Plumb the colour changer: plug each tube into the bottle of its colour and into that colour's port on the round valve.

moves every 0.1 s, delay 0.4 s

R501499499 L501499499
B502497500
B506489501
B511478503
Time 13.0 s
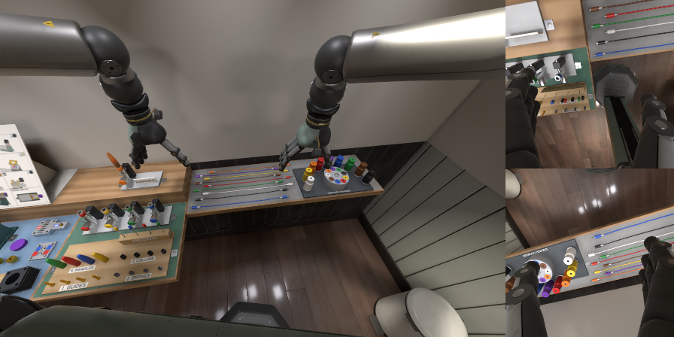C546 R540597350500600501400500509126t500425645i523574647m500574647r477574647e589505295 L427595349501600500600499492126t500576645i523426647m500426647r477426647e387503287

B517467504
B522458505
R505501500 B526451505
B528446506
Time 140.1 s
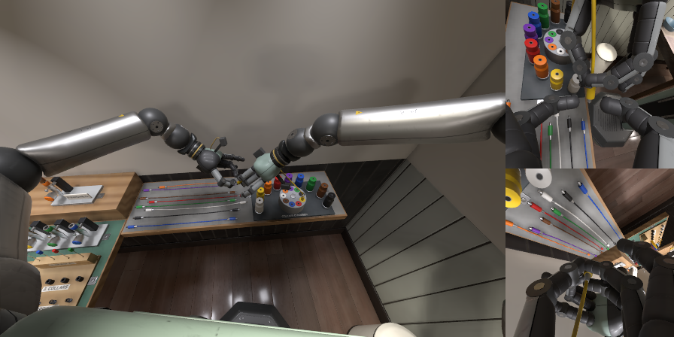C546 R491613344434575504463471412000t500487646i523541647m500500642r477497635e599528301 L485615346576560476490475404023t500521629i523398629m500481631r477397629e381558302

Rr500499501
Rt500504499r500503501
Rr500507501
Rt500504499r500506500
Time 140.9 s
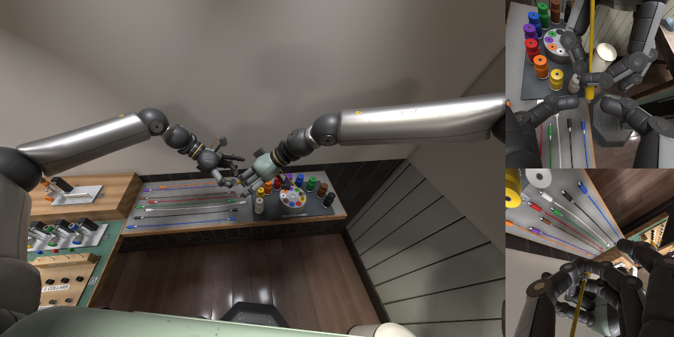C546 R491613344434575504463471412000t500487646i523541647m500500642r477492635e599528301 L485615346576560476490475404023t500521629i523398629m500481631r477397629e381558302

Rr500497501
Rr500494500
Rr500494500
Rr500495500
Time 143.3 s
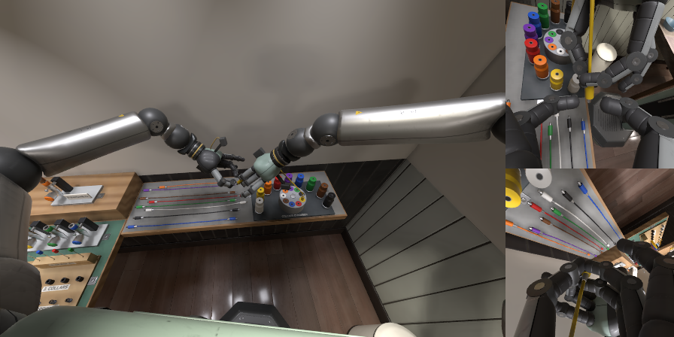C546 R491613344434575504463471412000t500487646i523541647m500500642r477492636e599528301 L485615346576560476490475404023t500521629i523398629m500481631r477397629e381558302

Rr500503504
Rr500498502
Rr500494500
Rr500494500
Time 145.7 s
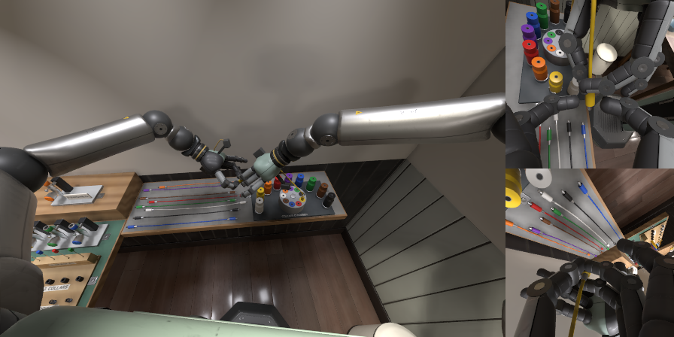C546 R491613344434575504463471412000t500487646i523541647m500500642r477491636e599528301 L487616345576560476490475404023t500521629i523398629m500481631r477397629e382559303

Rr500504503
Rr500500502
Rr500495500 Lt500498500m500502500
Rr500494500 Lt500495500m500505500
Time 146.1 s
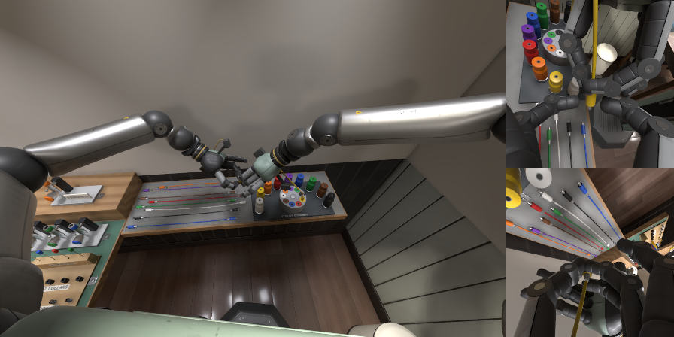C546 R491613344434575504463471412000t500487646i523541647m500500642r477496635e599528301 L487616345576560476490475404023t500521629i523398629m500481631r477397629e382559303

Rr500494500 Lt500495500m500505500
Rr500496501 Lt500496500m500505500
Rr500500501 Lt500497500m500505500
Rr500504502 Lt500497500m500505500
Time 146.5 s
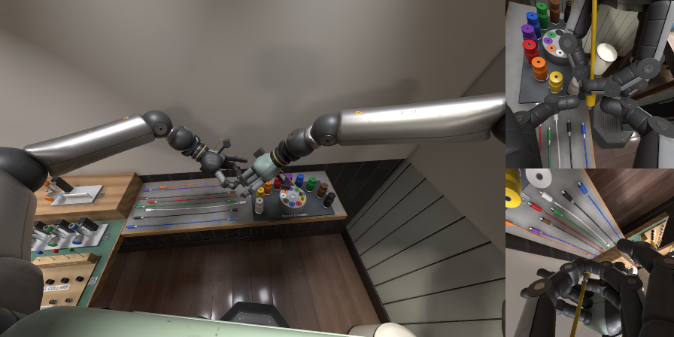C546 R491613344434575504463471412000t500487646i523541647m500500642r477494635e599528301 L487616345576560476490475404021t500520629i523398629m500481631r477397629e382559303

Rr500506500 Lt500497500m500505500
Lt500496500m500505500
Rr500506500 Lt500496500m500506500
Rr500506501 Lt500500499m500501499
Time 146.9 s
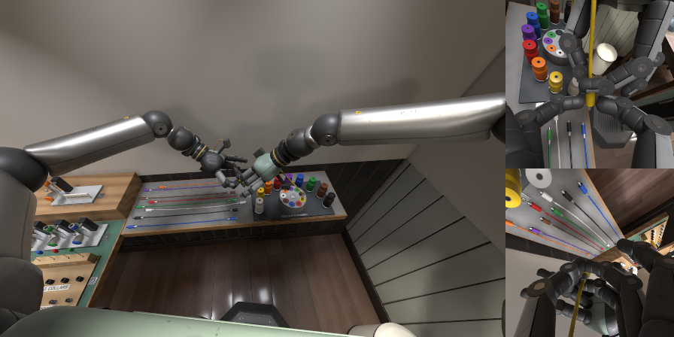C546 R491613344434575504463471412000t500487646i523541647m500500642r477490636e599528301 L487616345576560476490475404011t500516629i523398629m500487631r477397629e382559303

Rr500505502 Lt500494495i500502502m500511492r500503502
Rr500503503 Lt500488491i500506505m500521484r500506505
Rr500499502 Lt500483487m500527478r500506505
Rr500494500 Lt500486492i500506505m500518487r500506505
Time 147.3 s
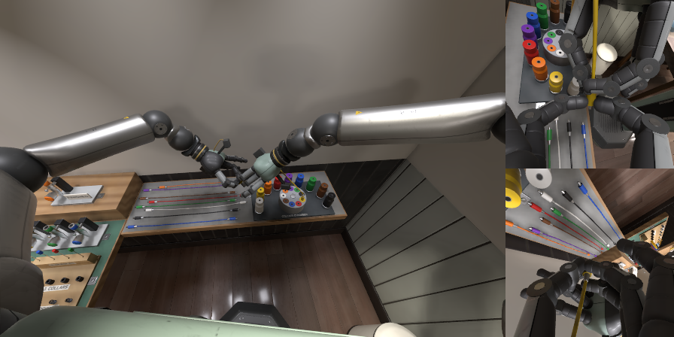C546 R491613344434575504463471412000t500487646i523541647m500500642r477495635e599528301 L487616345576560476490475404005t500514630i523398629m500491632r477397629e382559303

Li500506505m500519487r500506505
Rr500494500 Lt500487493i500507505m500520486r500507505
Rr500497500 Lt500486492i500507505m500522484r500507504
Rr500500501 Lt500485491m500523483r500506504
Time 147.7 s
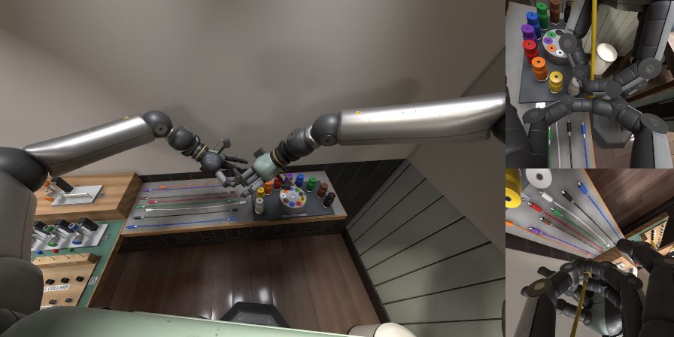C546 R491613344434575504463471412000t500487646i523541647m500500642r477496636e599528301 L487616345576560476490475404000t500509626i523403634m500498627r477403633e382559303

R499499498500500500500r500504500 Lt500485490i500505503m500523481r500507504
Rr500506500 Lm500524481r500507504
Lt500484489
Rr500506500 Li500503502r500504502
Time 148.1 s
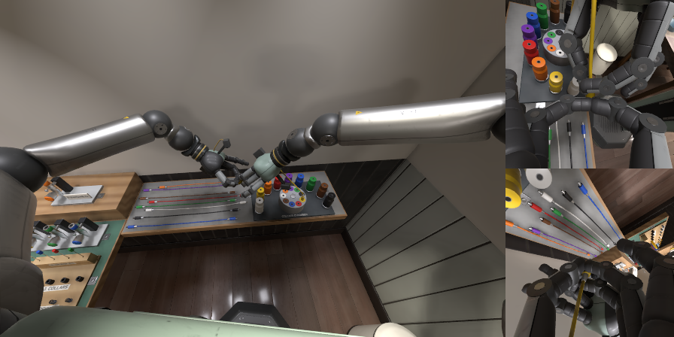C546 R491613344434575504463471412000t500487646i523541647m500500642r477491636e599528301 L487616345576560476490475404000t500508627i523410639m500497628r477411639e382559303

Rr500506501 Li500503502m500524480r500504502
Rr500504503
Rr500500503 Li500501500
Rr500495500 Li500499499r500502500
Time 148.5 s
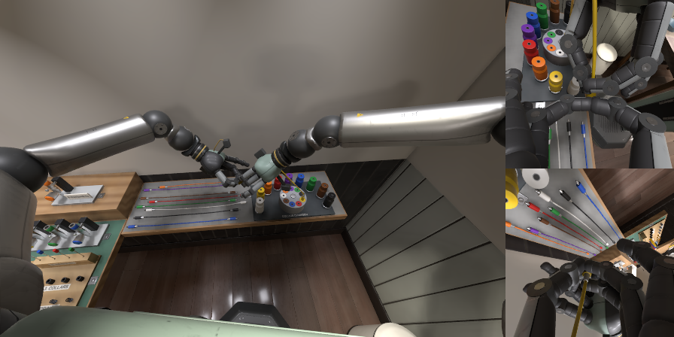C546 R492613344432574504463470412000t500487646i523541647m500500642r477495635e600529301 L487616346576560476490475404000t500508627i523414642m500497629r477418643e382559303

Rr500494500 Li500500499
Rr500494500 Li500502501r500501500
Li500504502
Rr500499500 Lt500485489i500504502m500524480
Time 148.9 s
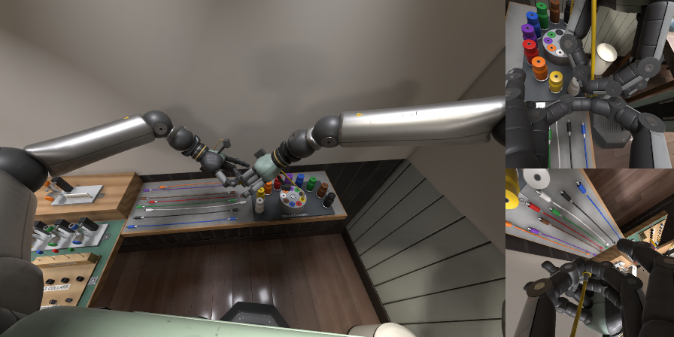C546 R492613344432574503463470412000t500487646i523541647m500500642r477496636e600529301 L487616346576560476490475404000t500508627i523417643m500497629r477421645e382559303

Rr500503500 Lt500488491i500506503m500520484r500506502
Rr500506500 Lt500491493i500506503m500516487r500507503
Lt500496496i500499499m500509492r500499500
Rr500506500 Lt500507500i500486492m500494499r500486493
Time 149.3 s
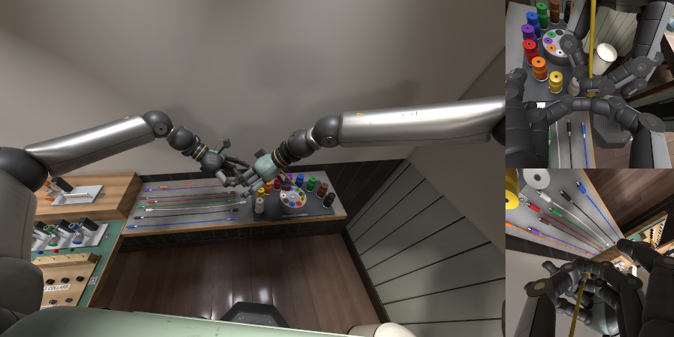C546 R492613344433574503463470412000t500487646i523541647m500500642r477490636e600529301 L487616346576560476490475404000t500508627i523419644m500497629r477422645e382559303

Rr500506501 Lt500515501i500479487m500482502r500477488
Rr500505502 Lt500515502i500484490m500480503r500477486
Rr500502503 Lt500510502i500487491m500486503
Rr500497501 Li500491493m500494501r500491493
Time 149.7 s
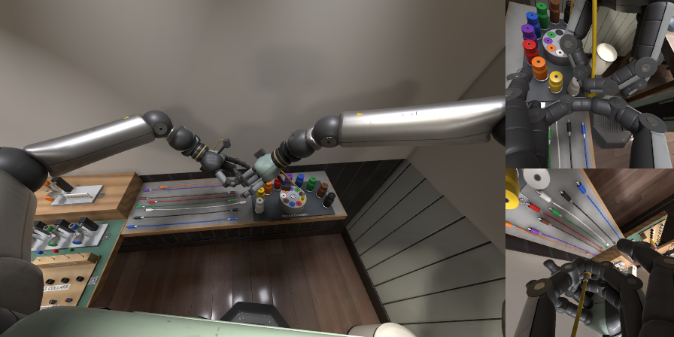C546 R492613344433574503463470412000t500487646i523541647m500500642r477494635e600529301 L487616346576560476490475404000t500509627i523424646m500497628r477427647e382559303

Rr500494500 Lt500501500m500499500
Rr500494500 Lm500501500
Rr500495500 Lt500499500i500497498
Rr500499501
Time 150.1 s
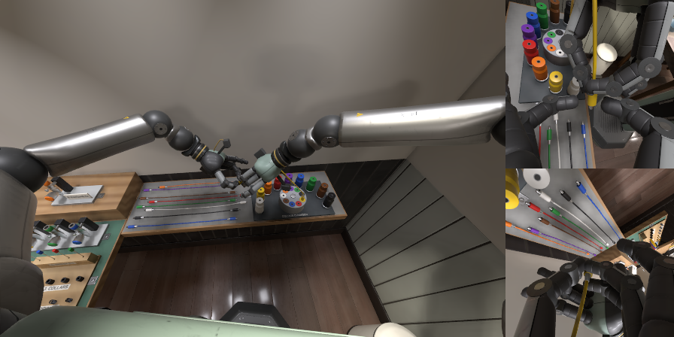C546 R492613344432574503463470412000t500487646i523541647m500500642r477497635e600529301 L487616346576560476490475404026t500523629i523401632m500479631r477401632e382559303

Rr500503502 Lt500499501i500498498m500501500
Rr500507502 Lt500499500
Rr500506501 Lt500499500m500501500
Rr500506500 Lt500498500m500501500
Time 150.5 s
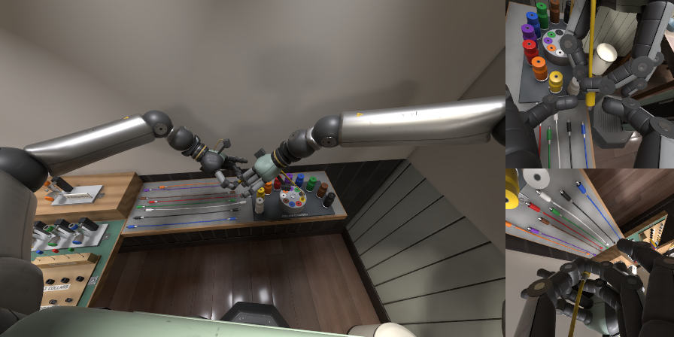C546 R492613344432574503463470412000t500487646i523541647m500500642r477491635e600529301 L487616346576560476490475404026t500523628i523399631m500479631r477399630e382559303

Rr500506500
Rr500505501 Lt500499500
Rr500504503
Rr500499502
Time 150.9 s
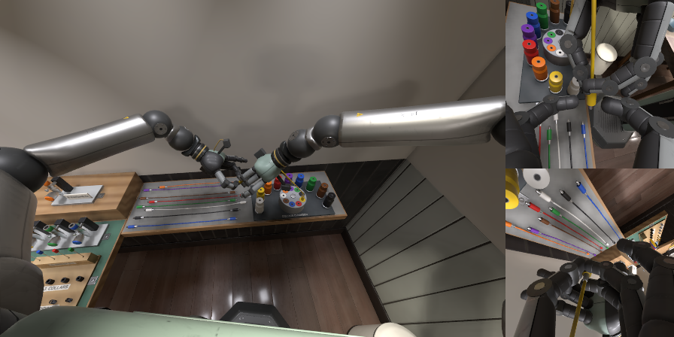C546 R492613344432574503463470412000t500487646i523541647m500500642r477494635e600529301 L487616346576560476490475404024t500522629i523397629m500480631r477399630e382559303

Rr500495500
Rr500494500
Rr500494500
Rr500497501
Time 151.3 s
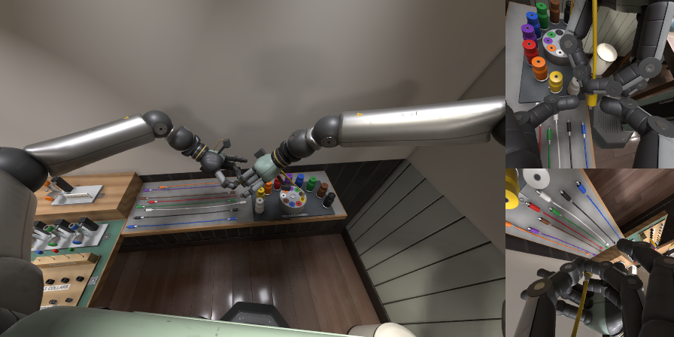C546 R492613344432574503463470412000t500487646i523541647m500500642r477497635e600529301 L487616346576560476490475404023t500521629i523397629m500481631r477399630e382559303

Rr500501502
Rr500506502
Rr500506501
Rr500506500
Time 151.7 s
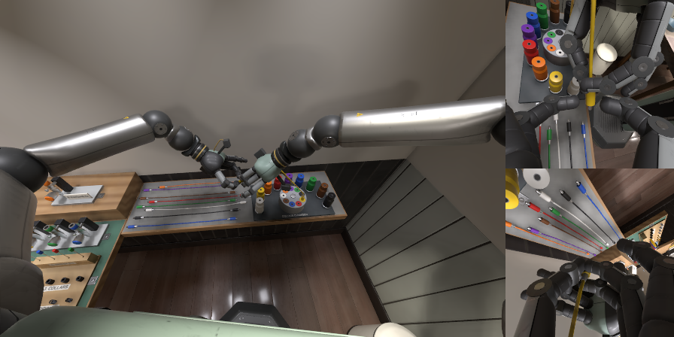C546 R492613344432574503463470412000t500487646i523541647m500500642r477490635e600529301 L487616346576560476490475404023t500521629i523397629m500481631r477399630e382559303

Rr500506500
Rr500506501
Rr500505502
Rr500502503
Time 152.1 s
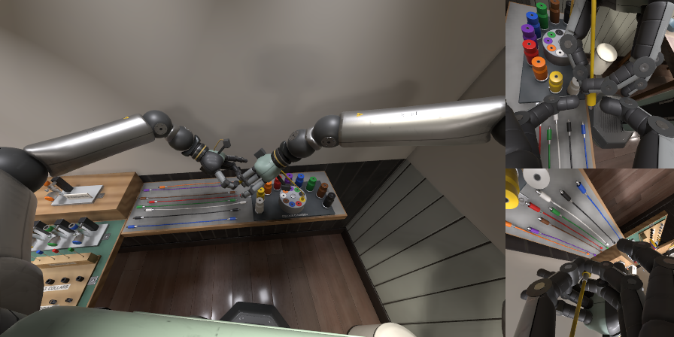C546 R492613344432574503463470412000t500487646i523541647m500500642r477493635e600529301 L487616346576560476490475404023t500521629i523397629m500481631r477399630e382559303

Rr500497501
Rr500494500
Rr500494500
Rr500495500
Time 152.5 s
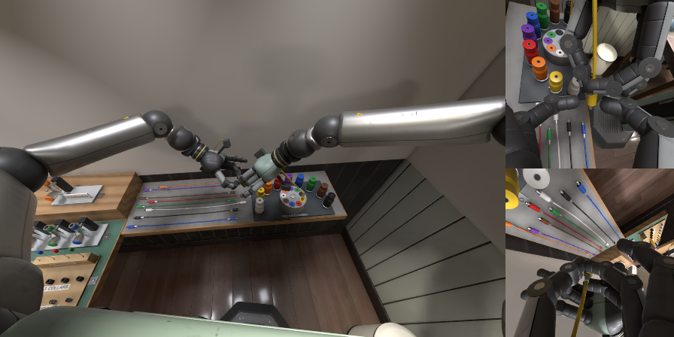C546 R492613344432574503463470412000t500487646i523541647m500500642r477497635e600529301 L487616346576560476490475404023t500521629i523397629m500481631r477399630e382559303

Rr500499501
Rr500504502
Rr500507502
Rr500506501
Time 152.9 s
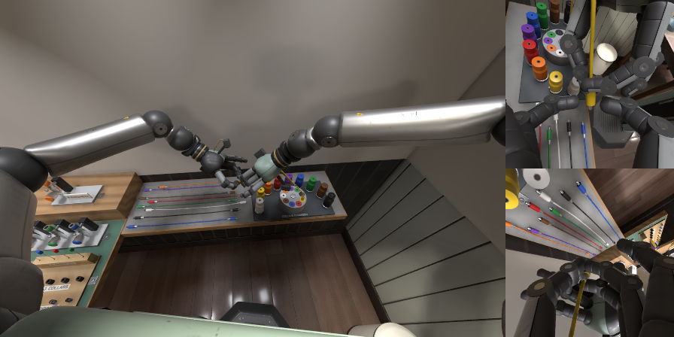C546 R492613344432574503463470412000t500487646i523541647m500500642r477491635e600529301 L487616346576560476490475404023t500521629i523397629m500481631r477399630e382559303

Rr500506500 L501500497
Rr500506501 L503501496
L503502496
Rr500504503 L502501497
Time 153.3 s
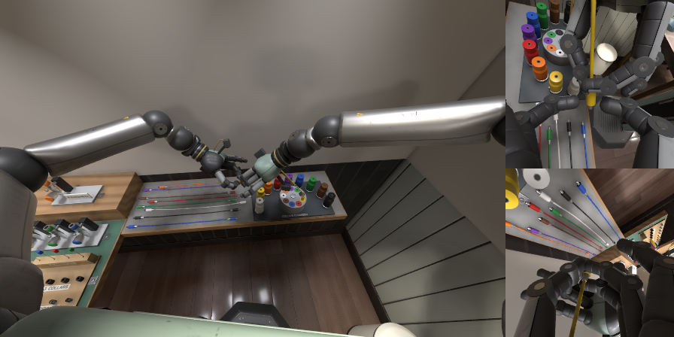C546 R492613344432574503463470412000t500487646i523541647m500500642r477493636e600529301 L487616346576560476490475404023t500521629i523397629m500481631r477399630e382559303

Rr500500502 L501500498
Rr500496501
Rr500494500
Rr500494500
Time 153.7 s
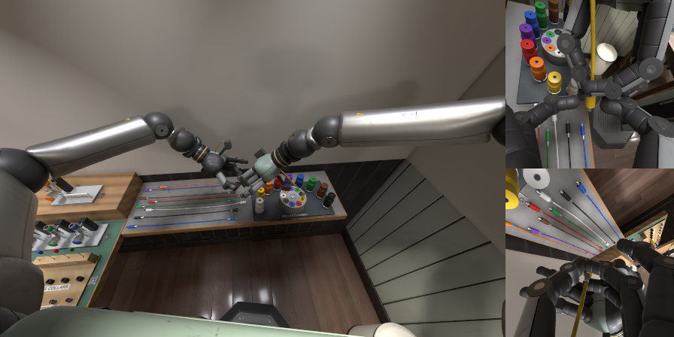C546 R492613344432574503463470412000t500487646i523541647m500500642r477497635e600529301 L488617345576560476490475404023t500521629i523397629m500481631r477399630e382560303

Rr500497501
Rr500501501
Rr500506502
Rr500506500
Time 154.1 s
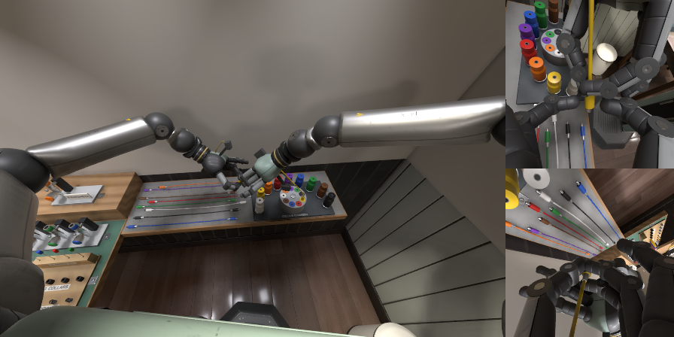C546 R492613344432574503463470412000t500487646i523541647m500500642r477492635e600529301 L488617345576560476490475404023t500521629i523397629m500481631r477399630e383560303

Rr500506500
Rr500506500
Rr500506501
Rr500505503
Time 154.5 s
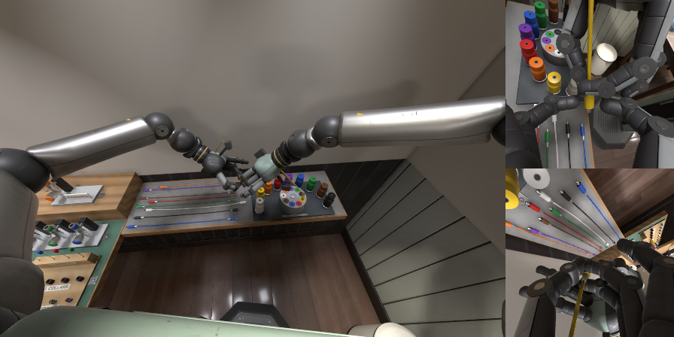C546 R492613344432574503463470412000t500487646i523541647m500500642r477492636e600529301 L488617345576560476490475404023t500521629i523397629m500481631r477399630e383560303

Rr500501503
Rr500495501
Rr500494500
Rr500494500
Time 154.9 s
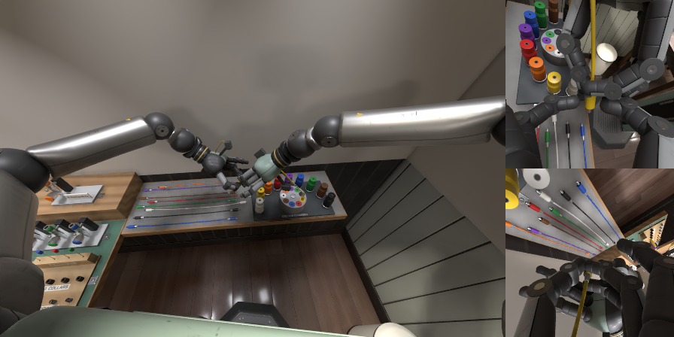C546 R492613344432574503463470412000t500487646i523541647m500500642r477496634e600529301 L488617345576560476490475404023t500521629i523397629m500481631r477399630e383560303

Rr500497501
Rr500501502
Rr500505502
Rr500506500
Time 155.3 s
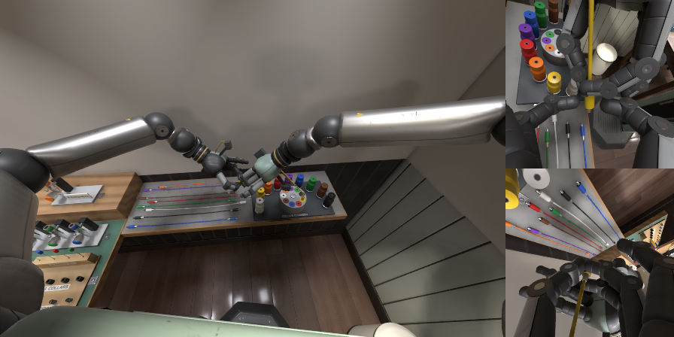C546 R492613344432574503463470412000t500487646i523541647m500500642r477492635e600529301 L488617345576560476490475404023t500521629i523397629m500481631r477399630e383560303

hold
Rr500506500
Rr500506501
Rr500505503
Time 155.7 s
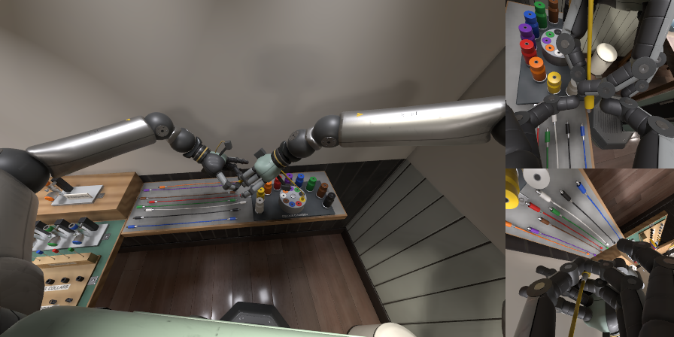C546 R492613344432574503463470412000t500487646i523541647m500500642r477491636e600529301 L488617345576560476490475404023t500521629i523397629m500481631r477399630e383560303

Rr500503504
Rr500498502
Rr500495500
Rr500494500
